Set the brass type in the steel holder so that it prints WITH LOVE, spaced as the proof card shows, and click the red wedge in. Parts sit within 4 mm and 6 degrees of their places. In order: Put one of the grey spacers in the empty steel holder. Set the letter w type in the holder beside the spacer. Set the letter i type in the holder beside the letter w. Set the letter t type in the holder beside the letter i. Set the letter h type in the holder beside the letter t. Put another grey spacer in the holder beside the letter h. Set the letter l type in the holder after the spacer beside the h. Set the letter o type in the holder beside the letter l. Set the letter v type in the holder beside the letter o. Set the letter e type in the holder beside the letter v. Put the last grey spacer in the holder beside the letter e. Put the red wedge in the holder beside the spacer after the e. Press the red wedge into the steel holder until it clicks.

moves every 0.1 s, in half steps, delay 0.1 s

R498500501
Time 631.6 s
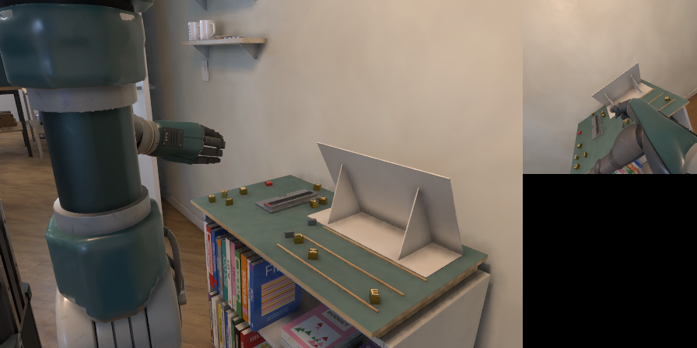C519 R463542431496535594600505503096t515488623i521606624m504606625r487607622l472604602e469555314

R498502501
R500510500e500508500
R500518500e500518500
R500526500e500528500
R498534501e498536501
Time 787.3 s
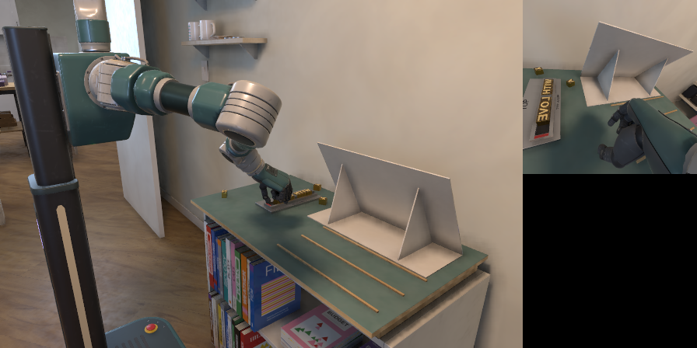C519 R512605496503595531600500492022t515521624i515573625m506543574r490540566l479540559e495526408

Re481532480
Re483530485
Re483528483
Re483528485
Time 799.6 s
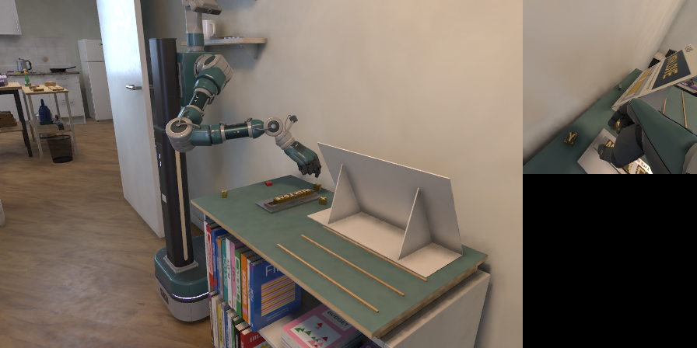C519 R547606559523593529578500438022t515521624i515573625m506543574r490540566l479540559e433568559

B513500500
hold
hold
R500498500 B500500500
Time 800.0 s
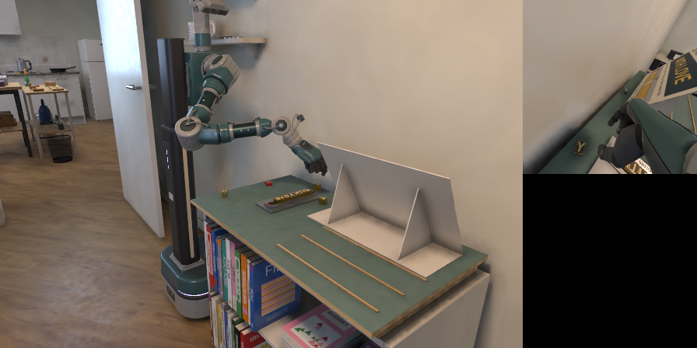C519 R552606563523593529578500438022t515521624i515573625m506543574r490540566l479540559e438568563

R511498496498498501500
R527498491
R548494484495494503500
R565494473493492504500
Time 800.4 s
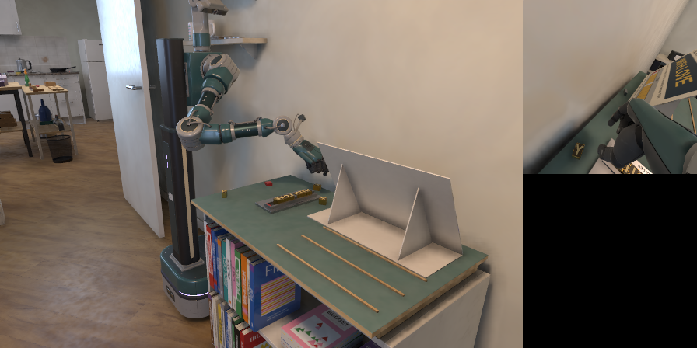C519 R555606561523593529579500438022t515521624i515573625m506543574r490540566l479540559e441568561

R574494461491488508500
R574496452489486509500
R569496443486484508500
R564498439485482506500
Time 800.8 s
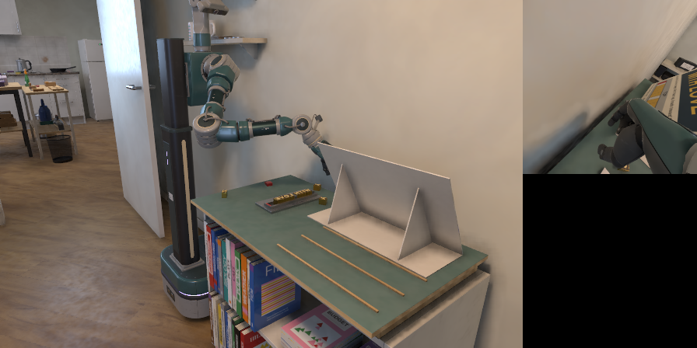C519 R569605552515596525584501445022t515521624i515573625m506543574r490540566l479540559e458563554

R559500434483482507500
R558502431483484507500e578456484
R554504428485484506500
R552506429486484503500
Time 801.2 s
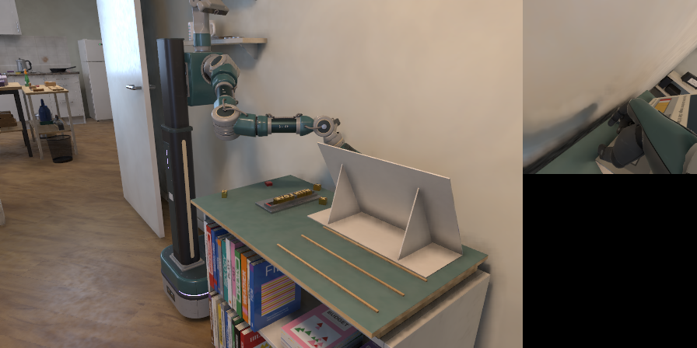C519 R582606538507598516590501457022t515521624i515573625m506543574r490540566l479540559e474554549

R549512436488488502500
R544514443489492504500
R529514458492494502500
R518512474495496498500
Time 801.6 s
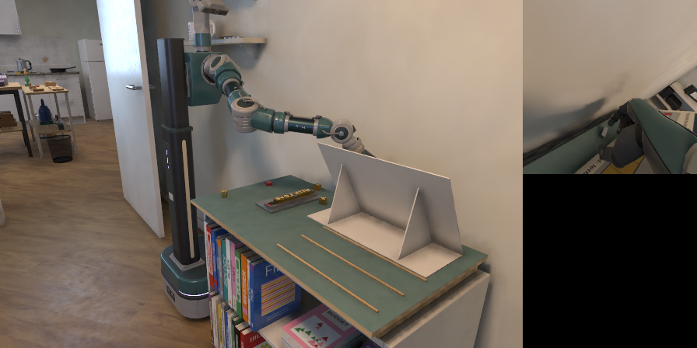C519 R593609523502600508594501466022t515521624i515573625m506543574r490540566l479540559e491549551

R506508490
hold
hold
hold
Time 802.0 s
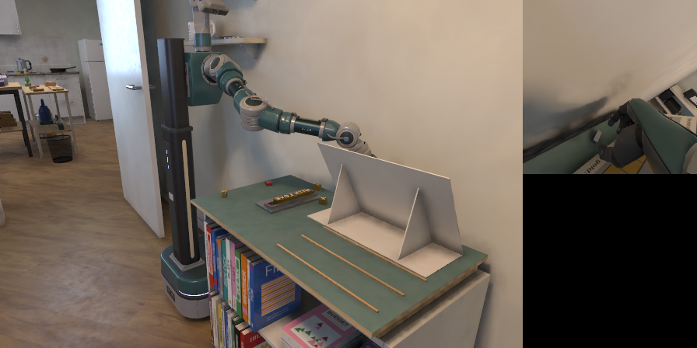C519 R596610519502600506595500468022t515521624i515573625m506543574r490540566l479540559e495548552

hold
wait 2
R493498504
hold
hold
